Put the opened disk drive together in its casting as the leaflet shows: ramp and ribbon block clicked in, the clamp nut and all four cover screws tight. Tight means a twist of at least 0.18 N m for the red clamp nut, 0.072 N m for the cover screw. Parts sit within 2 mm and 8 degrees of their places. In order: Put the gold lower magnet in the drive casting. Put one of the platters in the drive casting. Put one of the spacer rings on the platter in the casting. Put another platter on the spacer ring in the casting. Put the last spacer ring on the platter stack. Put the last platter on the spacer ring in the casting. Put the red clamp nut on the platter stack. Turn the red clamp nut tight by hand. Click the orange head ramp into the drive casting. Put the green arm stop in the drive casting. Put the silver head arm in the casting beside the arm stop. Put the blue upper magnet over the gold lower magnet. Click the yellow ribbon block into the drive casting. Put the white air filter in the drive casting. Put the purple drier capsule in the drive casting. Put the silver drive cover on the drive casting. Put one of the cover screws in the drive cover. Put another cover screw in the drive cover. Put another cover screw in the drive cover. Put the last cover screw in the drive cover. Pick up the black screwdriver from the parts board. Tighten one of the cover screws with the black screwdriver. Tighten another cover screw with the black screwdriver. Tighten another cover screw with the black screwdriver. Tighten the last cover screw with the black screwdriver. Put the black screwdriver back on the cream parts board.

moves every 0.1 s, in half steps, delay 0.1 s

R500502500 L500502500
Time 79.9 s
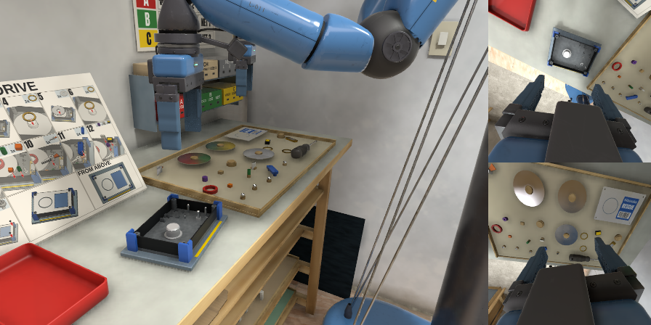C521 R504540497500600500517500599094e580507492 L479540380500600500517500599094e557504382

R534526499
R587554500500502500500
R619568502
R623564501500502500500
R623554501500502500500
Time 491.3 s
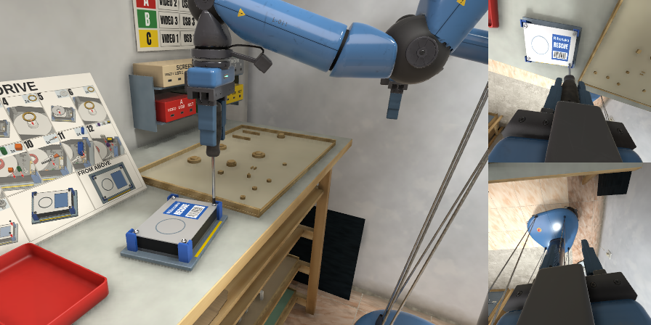C521 R611555488499600500538500592045e684504456 L490547395500600500542500591030e567506380

L500514500500614500500
L500514500500612500500
L500514500500612500500
L500514500500614500500
L500514500500614500500
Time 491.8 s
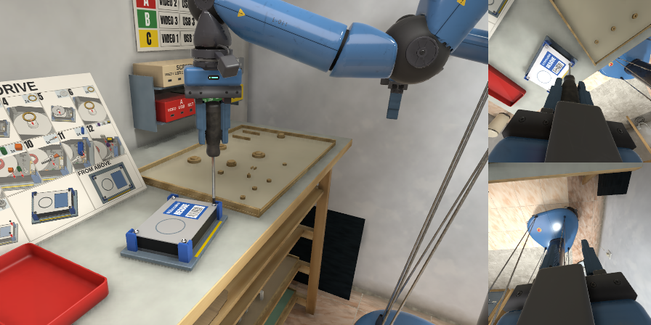C521 R611555488499600500538500592045e684504456 L490547395500600500600500508030e567506380

L500514500500614500500
L500514500500614500500
L500514500500612500500
L500514500500614500500
L500514500500610500500
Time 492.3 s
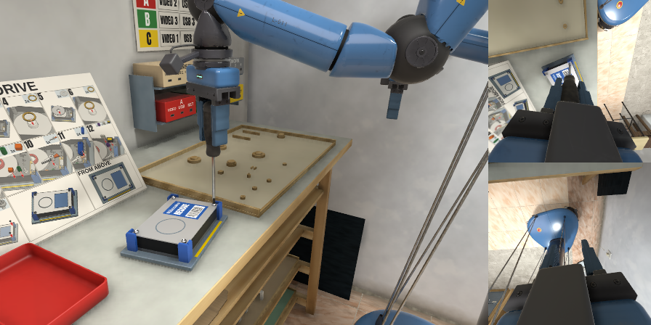C521 R611555488499600500538500592045e684504456 L490547395500600500556500417030e567505380

L500514500500584500500
L500514500500558500500
L500514500500532500500
hold
hold
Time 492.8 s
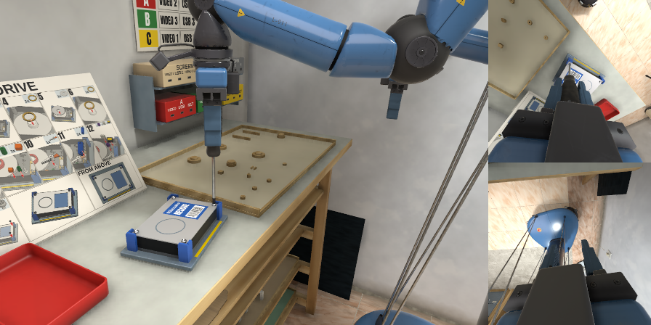C521 R611555488499600500538500592045e684504456 L490547395500600500505500400030e567505380

R484502497499490504500 L500512500500496500500
R462496493497476509500 L500508500500488500500
R433488488492458520500 L500494500
R413480484490444528500 L501478504502498499500
R403470481492436534500 L508476525509488503500
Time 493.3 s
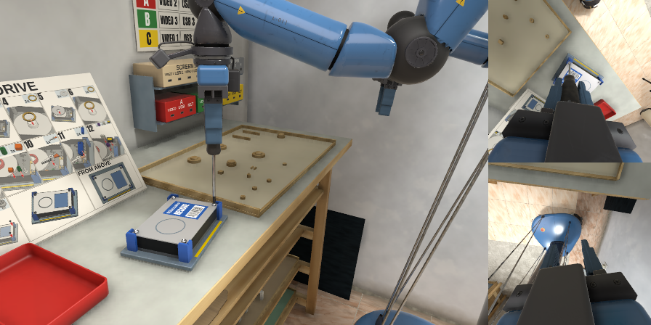C521 R600551486489599495515507599045e681506458 L490545395500600500511500401030e567506380

R402466477495434537500 L518484549518468505500
R406462476498432539500 L528496567524448503500
R409458472500432540500 L533504578530434501500
R411454472503434541500 L536508579535428497500
R415452471505436542500 L540506578535428491500
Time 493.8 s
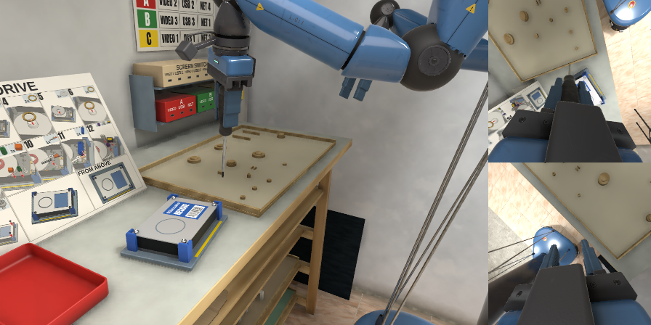C521 R574539479464590477451503587045e668512464 L496541411493598519551520416030e573508381

R421450469508436544500 L545502574536428482500
R427448469508436544500 L548498571536430476500
R433448469510440543500 L551496568537432471500
R443452472509448541500 L554494564536436468500
R460466479506462532500 L557490559536438463500
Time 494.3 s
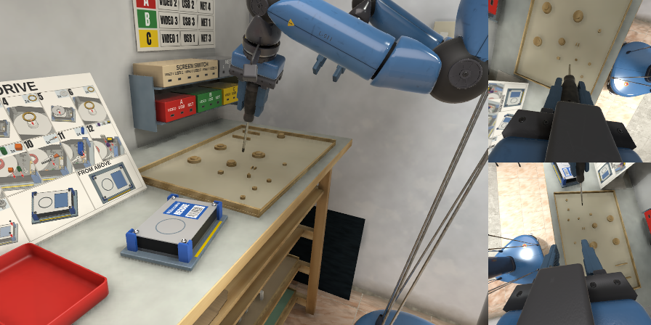C521 R554523470450575457416470545045e652515471 L509539431490589545594524475030e585512380

R475480487504476520500 L558488557535440457500
R489494493501488510500 L561486552533442452500
L562484549532444448500
L563484545531448446500
L563484541530452442500
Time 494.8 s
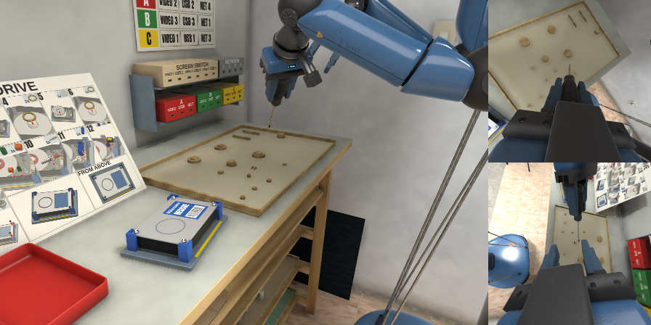C521 R549518467448569450415458530045e646515473 L525533446494575566593480531030e597515377

L562482535527454439500
L558482532525458440500
L545488523519470454500
L528494514513480469500
L513500506
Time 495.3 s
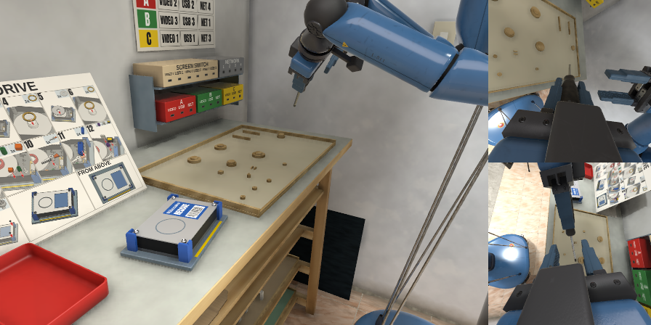C521 R549518467448569450415458530045e646515473 L540527455500560580556433550030e607516372

hold
L500508500500500500500
hold
R499510498
R493518492
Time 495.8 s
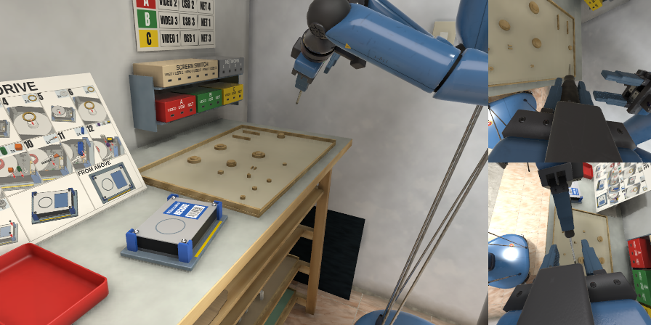C521 R549518467448569450415458530045e646515473 L540526455500558581551430550030e608516372

R485528486
R477538480500502500500
R471542476
R474542477
R479538480
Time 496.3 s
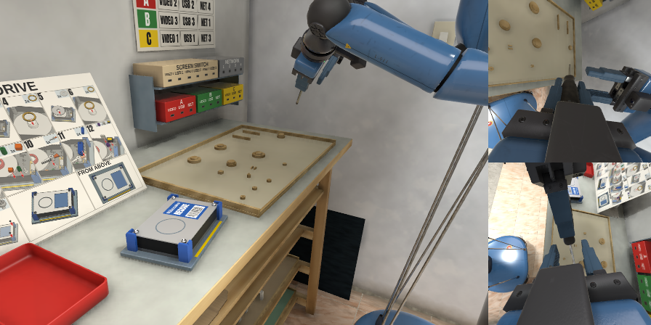C521 R544525462448569450415458531045e646515473 L540526455500559581552430550030e608516372

R484532482
R487524487
R494516494
hold
R500508500
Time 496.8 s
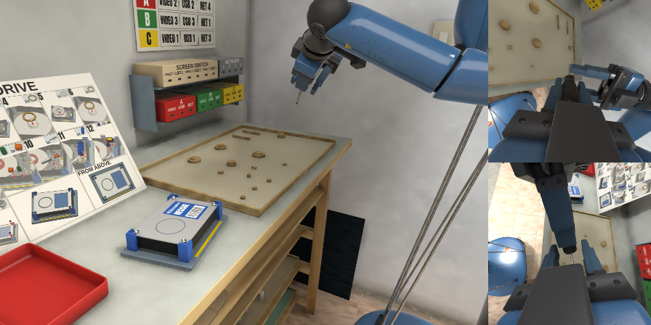C521 R540530459448569450415458531045e645515473 L540526455500558581552430550030e608516372

R500508500500500500460
R500508500500500500460
R500506500500500500460
hold
R500508500500500500468
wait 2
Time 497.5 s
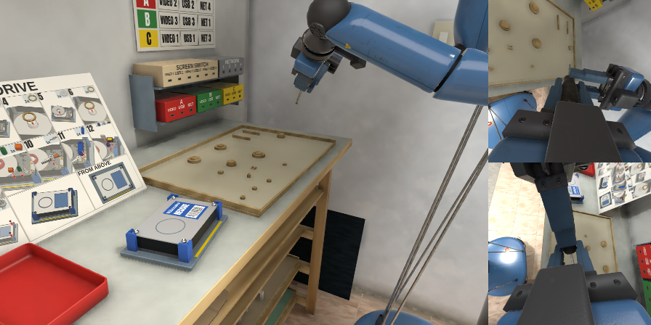C521 R540530459448569450415458531027e645515473 L540526455500558581552430550030e608516372

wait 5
L502506499500500500520
hold
hold
hold
L500508500
hold
L500504494
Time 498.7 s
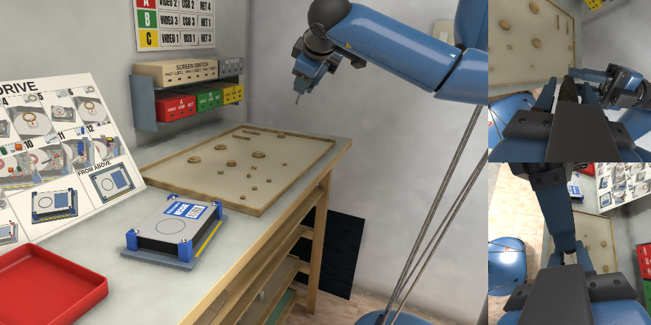C521 R540530459448569451415458531027e645515473 L541526455500559581552431550050e608516372

L500498485
L499488471
L500476456
L500470448
L500470448
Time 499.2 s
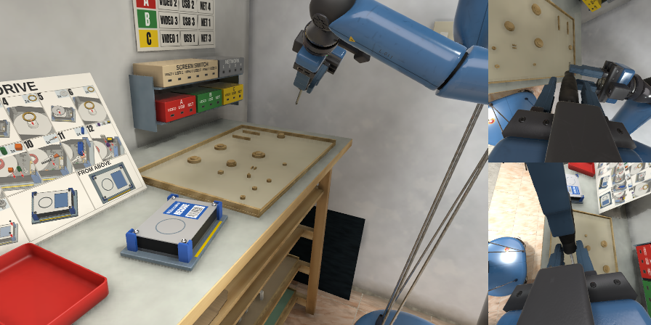C521 R540530459448569450415458531027e645515473 L540522449500558581552430550050e610515371

L500476456
L501486470
L500496485
hold
hold
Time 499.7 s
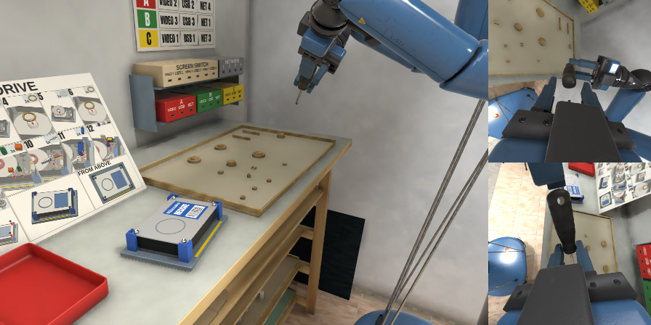C521 R540530459448569450415458531027e645515473 L541515439500558581552430550050e610515371

hold
hold
R501516508503502497500 L501500485
R502532520506504492500 L504502467497498499500
R502554539512508484500 L515540449480492498500
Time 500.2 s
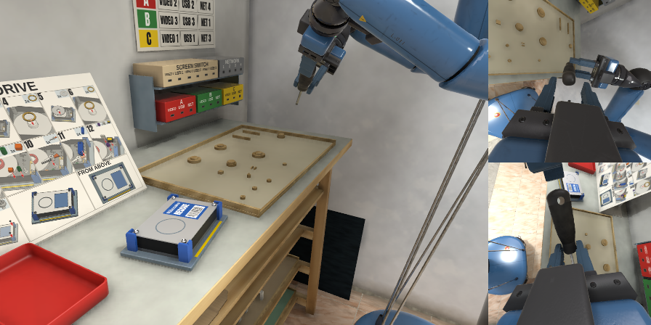C521 R540532460448571452414459531027e645516473 L541514437500559581551431550050e610515371

R504572558515514476500 L529582434463484497500
R511586574520516470500 L542602421453482496500
R521594584523516465500 L552604412448482496500
R527594590524518463500 L557600404448484494500
R534590592525520460500 L562592398449486493500
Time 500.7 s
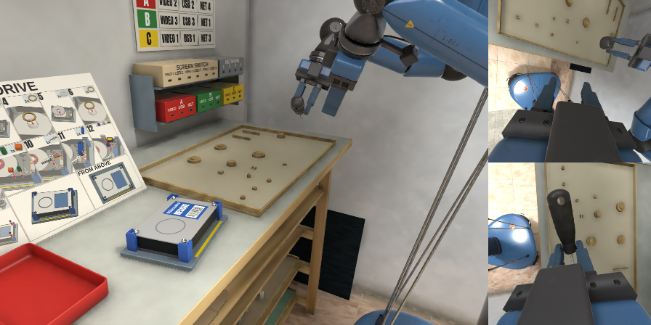C521 R543552479464589471410476537027e640515475 L551535416493584553539453579050e626514368

R539582590524520459500 L567582394449488491500
R542572585523518459500 L570572391449492491500
R537562568517514469500 L564556400453494492500
R527554546512508479500 L553542418460496494500
R516546524506504487500 L538530442471498495500
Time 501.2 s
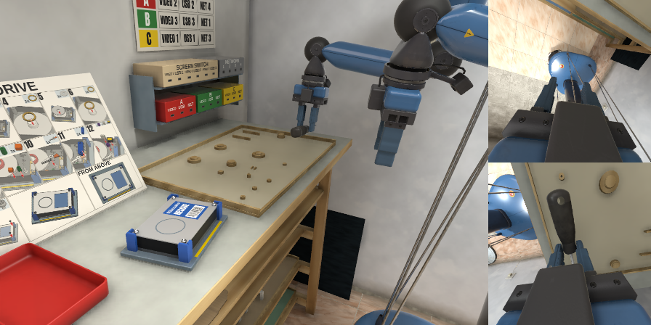C521 R552570500493600493413498549027e632515478 L569552389498599512529490595050e645507362

R504534507 L524520463482498495500
R498520501 L511514482
hold
hold
hold
hold
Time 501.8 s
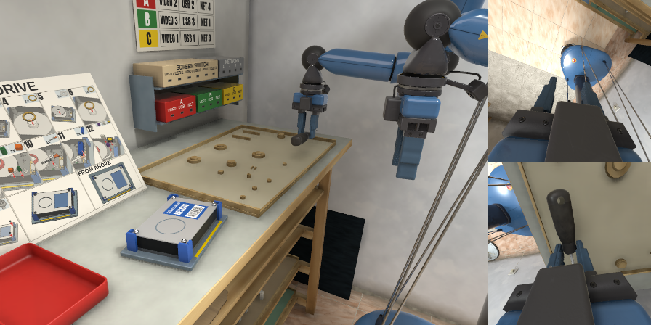C521 R553575502497600495413500550027e630514478 L573555382500600500528500596050e650504360

hold
hold
R500520500
R498532501
R498540501
R498542501
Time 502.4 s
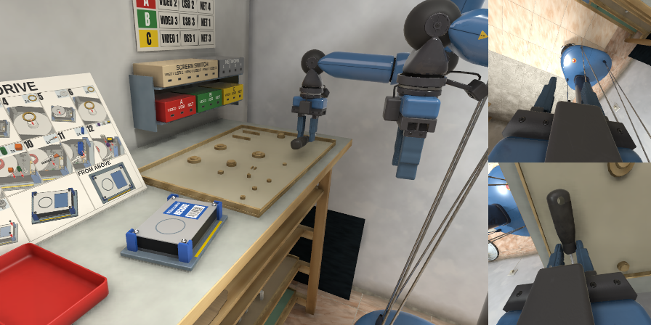C521 R553579502497600495413500550027e630514479 L573554382500600500528500596050e650504360

R500536500
R500528500
hold
R502510499502500499500
hold
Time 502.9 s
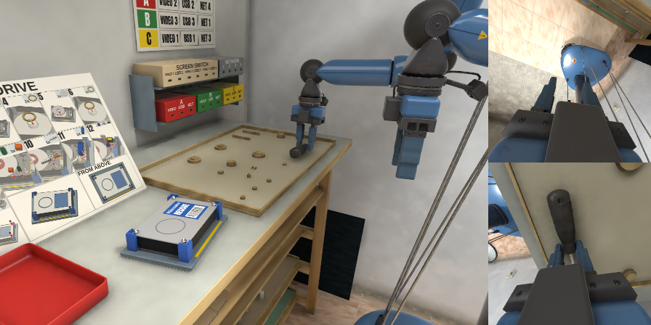C521 R553585502497600495413500550027e629514479 L573554382500600500528500596050e650504360

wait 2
R500508500
R500512500
R500514500
hold
R500502500 L500502500
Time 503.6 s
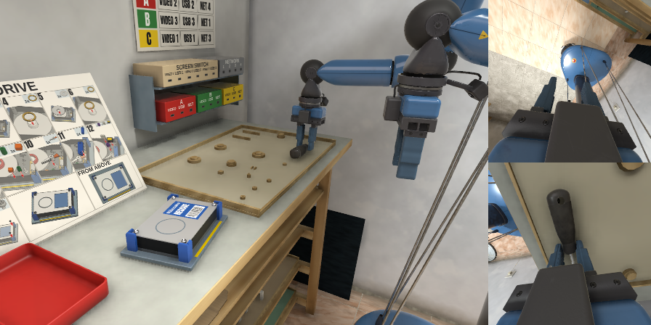C521 R553585502497600495413500550027e629514479 L573554382500600500528500596050e650504360

hold
hold
hold
L500508500
hold
